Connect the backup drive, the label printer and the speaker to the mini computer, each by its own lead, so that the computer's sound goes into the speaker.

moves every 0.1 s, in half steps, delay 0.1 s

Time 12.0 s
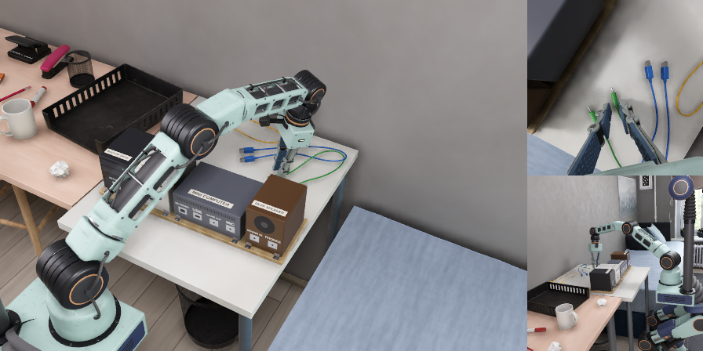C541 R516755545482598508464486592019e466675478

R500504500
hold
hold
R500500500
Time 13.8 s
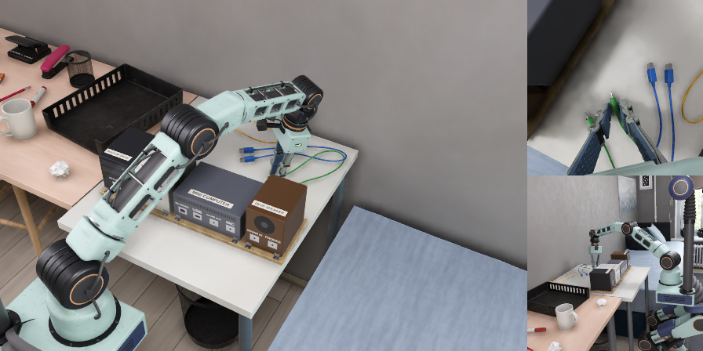C541 R514758545481598507464486592019e466675479

hold
hold
R500500500500500500481
hold
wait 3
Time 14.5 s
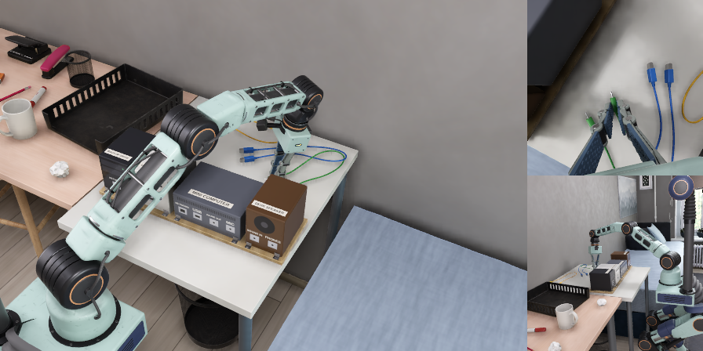C541 R514758545481598507464486592011e466675479

hold
hold
hold
R500488506503502501500
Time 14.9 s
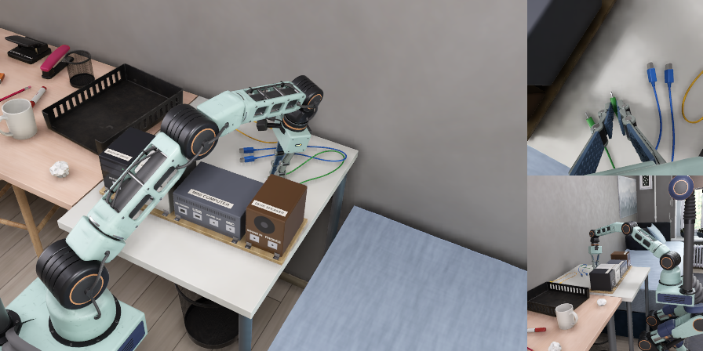C541 R514758545481598507464486592010e466675479

R500476513504504501500
R500466521508508500500
R499462530510512499500
R502468541512514498500
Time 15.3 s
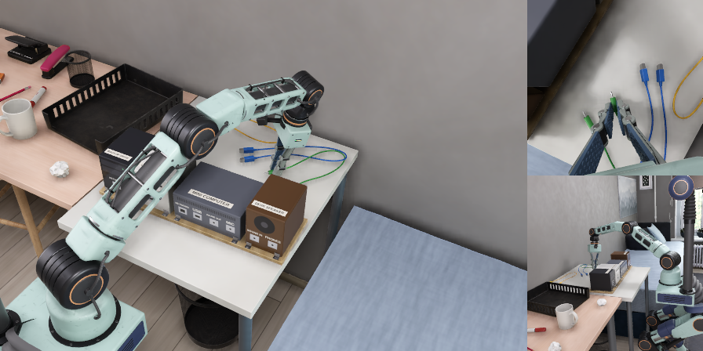C541 R514753549481597512469482593010e466674478

R505476555512514498500
R506488565514514498500
R507496571514516498500
R504504568512514498500
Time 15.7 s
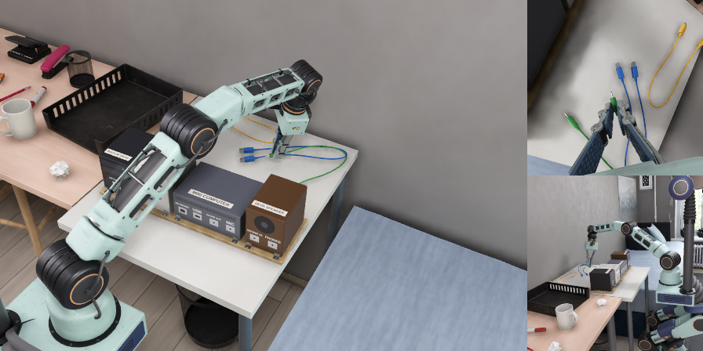C541 R515749561484596523478474594010e466678481

R502510560510510497500
R499516542503502497500
R491524526497494499500
R488530510491488499500
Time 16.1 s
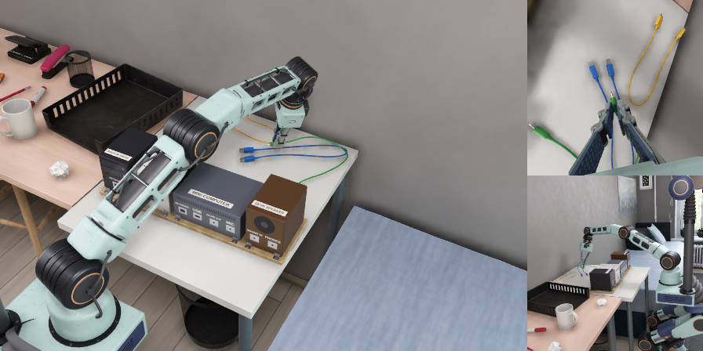C541 R515750572487595528483470594010e466684485

R487528500489488499500
R489522497492490500500
R493514498494492500500
R497508497
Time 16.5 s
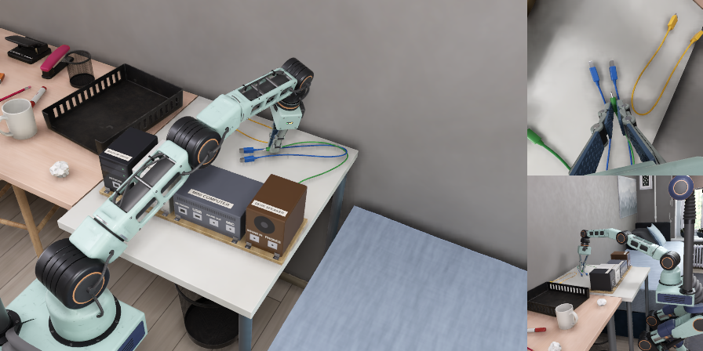C541 R512757573485597520475476594010e467693491

hold
hold
hold
hold
R498500501500508500500
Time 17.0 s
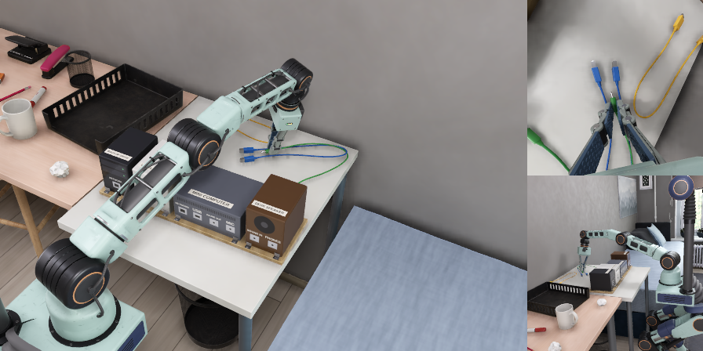C541 R512757572485597519474477594010e467693491

R497500499498516501500
R495498497498520501500
R495500497498522501500
R495500497498522501500
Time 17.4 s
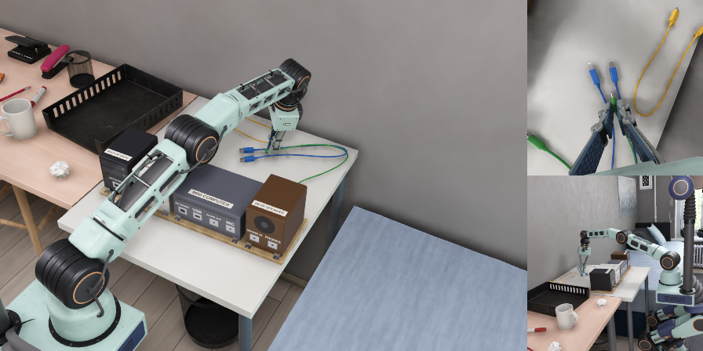C541 R511757572486597520483478596010e465689490

R495502497498518501500
R497500499498510501500
R499500498
hold
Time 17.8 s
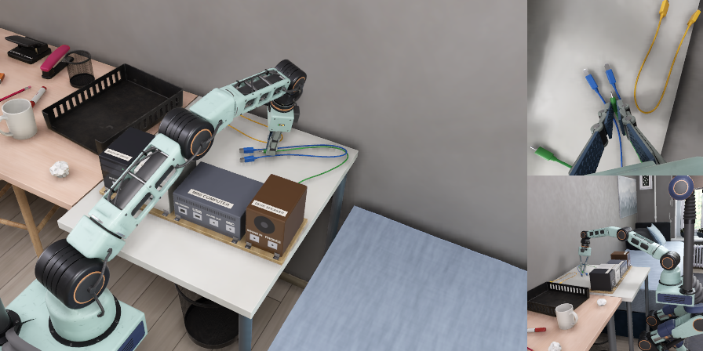C541 R510757572489597520495479598010e463684489

hold
R500500500500500500510
R500500500500500500506
hold
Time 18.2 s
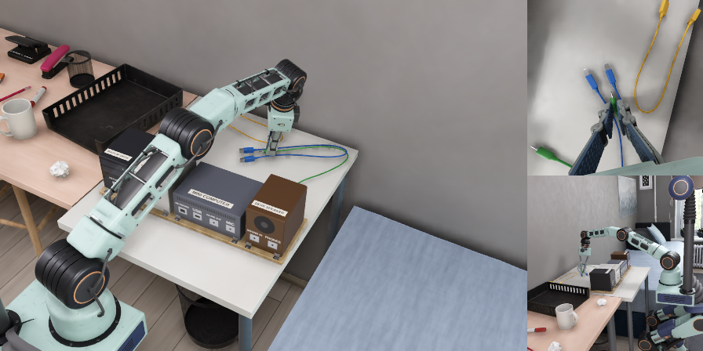C541 R510757571489597520495480598017e463685489

hold
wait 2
R496492499500498500512
R491482499502496499500
R482474497503492501500
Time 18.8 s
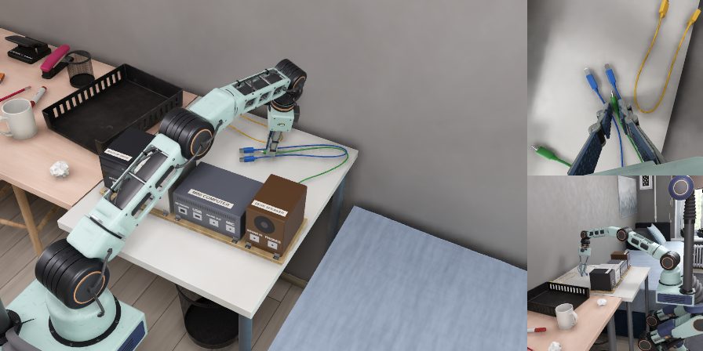C541 R510757571488597520495480598019e463684489

R476474497503488503500
R468478499501486504500
R465480501501484504500
R465488502503486503500
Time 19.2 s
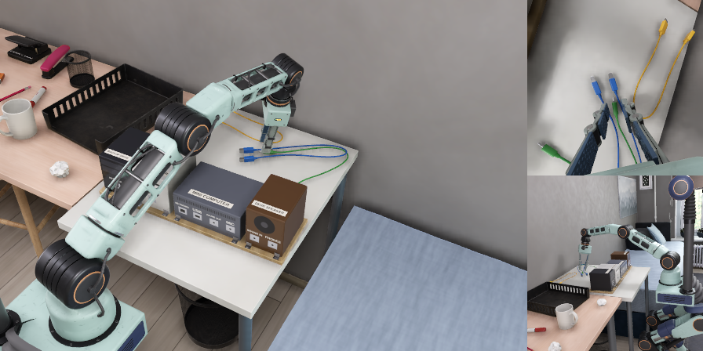C541 R504751571485597520486478596028e461679487

R471494503503488501500
R478498503501492502500
R486504502501496502500
R494506500
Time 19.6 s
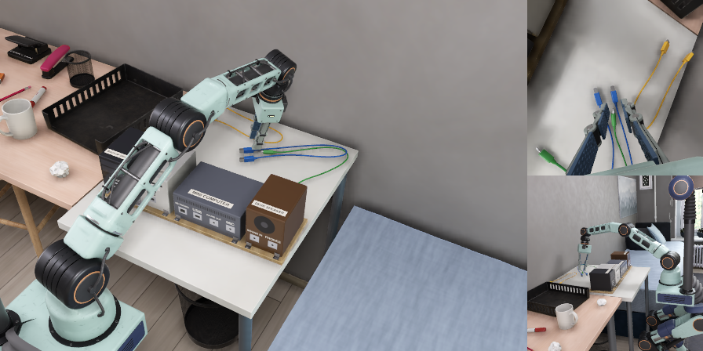C541 R499750571482596520479476595028e459676486

R498502501
hold
hold
hold
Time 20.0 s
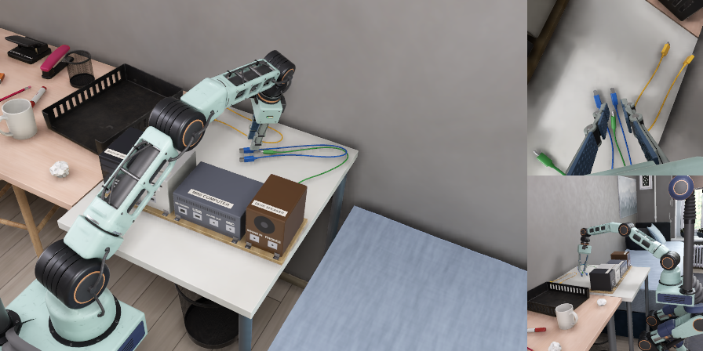C541 R498751571481596520479476595028e459676486

R501502496504504499488
R501506491510508499500
R501510489514512498500
R500516492512512498500
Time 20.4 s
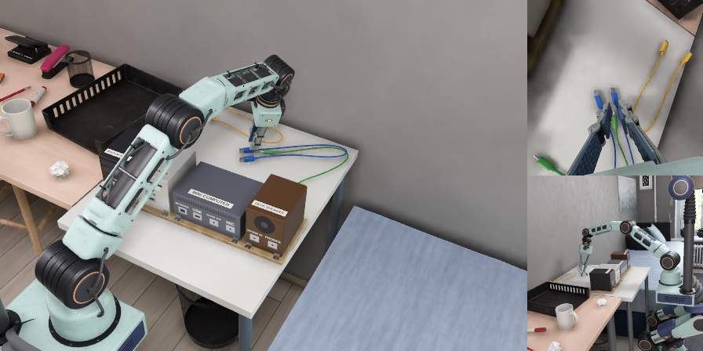C541 R498752570483595527484470594016e458670481

R497516497508508500500
R498514501504504499500
hold
R498502501
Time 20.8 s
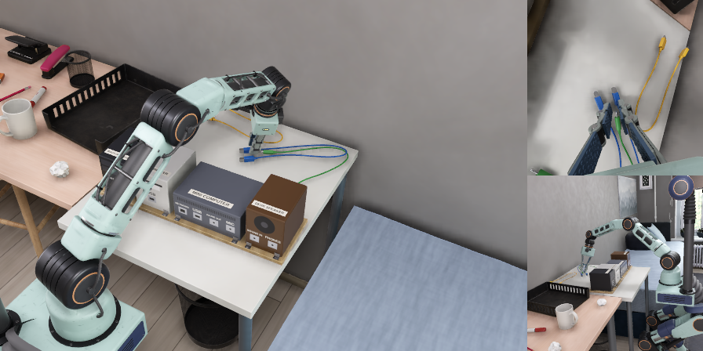C541 R498755570485594532487466593016e457667479

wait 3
R498502501
R499504503502500499500e493498504
R497506503
R494506502
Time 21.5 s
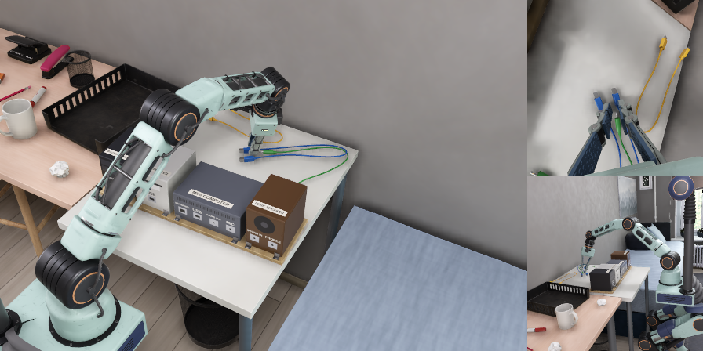C541 R497755570485594532487466593016e456667479

R494506502501502502500
R495508504
R495510504500500500500
R493508504
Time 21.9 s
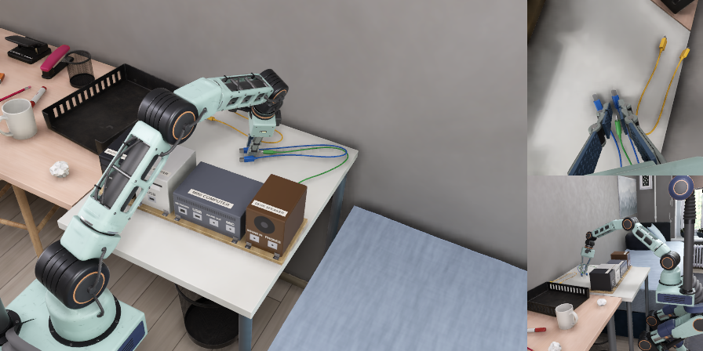C541 R497756570485593533488466593016e456667480

R495506504
R495510504
R500500500
hold
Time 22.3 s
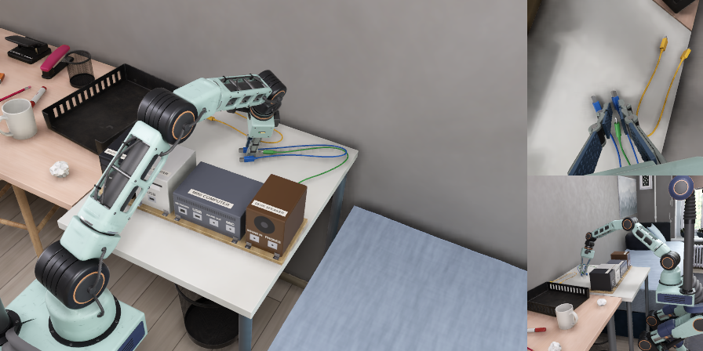C541 R496757571486593533488465593016e456667480

hold
hold
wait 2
R501504497
R501506497
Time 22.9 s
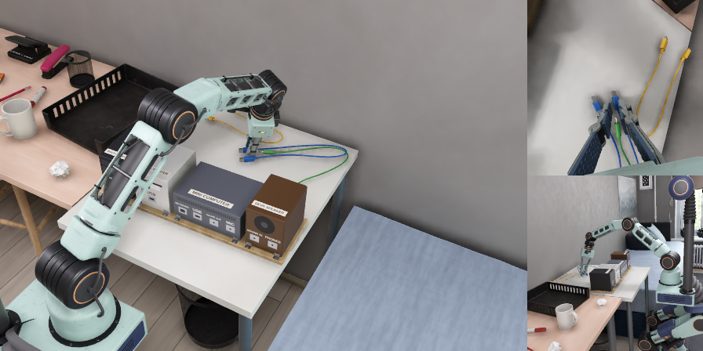C541 R496757571485593533488466593016e456667480

R500506500
R501506504
R500506506
R499506509
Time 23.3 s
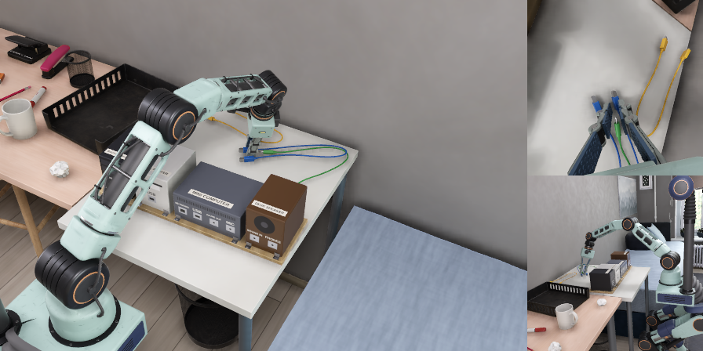C541 R496757571485593533488465593016e456667480

R499506509
R499508509
R499510509
R500510506
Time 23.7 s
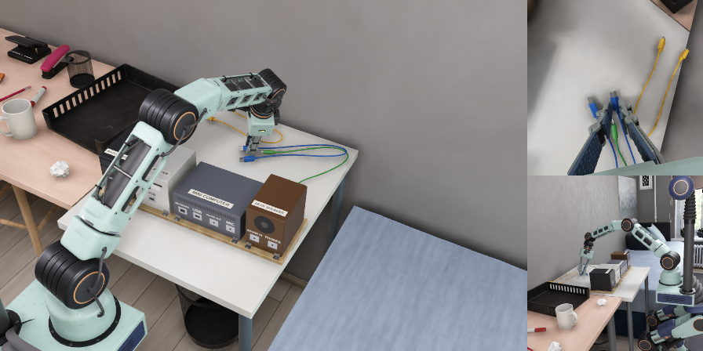C541 R496757573485593533488465593017e456668481

hold
R502504499
hold
hold
R501506504487500498495
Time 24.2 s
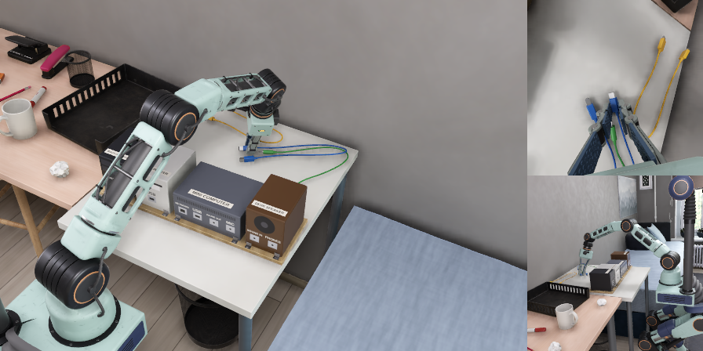C541 R495758574485593533488465593016e456669482

R502508506474500498500
R499512511468500497500
R499514511470500497500
R499516511474500498500
